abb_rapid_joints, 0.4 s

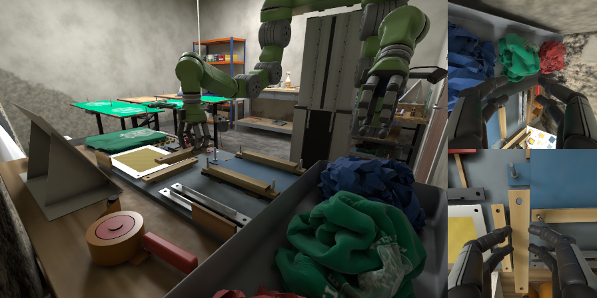R joints -1 15 46 48 126 140 37, 595 -187 114, 1 0 -100, -1 100 0, 24, tips 18 -23 146, 18 17 145, -18 16 145, -18 -23 146. L joints 18 17 -5 141 131 149 -70, 521 289 253, 64 1 -76, 76 1 64, 49, tips 18 33 146, 18 -32 146, -18 -32 146, -18 33 146. Torso joints 744. Base. Camera 1051 349 356, -71 -62 -33, -66 75 -1
T_ROB_R: MoveAbsJ [-1.1,15.5,45.9,48.1,126.1,140.0,36.6], vmax, fine, tool0;
T_ROB_R: g_MoveTo 23.6;
T_ROB_R: Set_thumb [18.4,-22.8,145.5];
T_ROB_R: Set_index [18.4,16.8,145.1];
T_ROB_R: Set_middle [-18.4,16.5,145.2];
T_ROB_R: Set_ring [-18.4,-23.1,145.6];
T_ROB_L: MoveAbsJ [17.9,16.5,-4.7,141.0,130.5,149.4,-70.1], vmax, fine, tool0;
T_ROB_L: g_MoveTo 49.0;
T_ROB_L: Set_thumb [18.4,32.8,146.4];
T_ROB_L: Set_index [18.4,-32.2,146.1];
T_ROB_L: Set_middle [-18.4,-32.2,146.1];
T_ROB_L: Set_ring [-18.4,33.0,146.3];
Set_torso [743.8];
Set_base [0.0,0.0,0.0];

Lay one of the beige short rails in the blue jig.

T_ROB_R: MoveAbsJ [-2.6,-11.4,65.6,59.5,117.5,150.7,29.1], vmax, fine, tool0;
T_ROB_R: g_MoveTo 8.8;
T_ROB_R: Set_thumb [18.4,0.3,135.8];
T_ROB_R: Set_index [18.4,-15.8,127.7];
T_ROB_R: Set_middle [-18.4,-16.4,127.0];
T_ROB_R: Set_ring [-18.4,11.1,129.1];
T_ROB_L: MoveAbsJ [17.8,16.7,-5.0,141.0,130.5,149.3,-70.0], vmax, fine, tool0;
T_ROB_L: g_MoveTo 49.2;
T_ROB_L: Set_thumb [18.4,32.8,146.5];
T_ROB_L: Set_index [18.4,-32.6,146.1];
T_ROB_L: Set_middle [-18.4,-32.5,146.1];
T_ROB_L: Set_ring [-18.4,33.3,146.1];
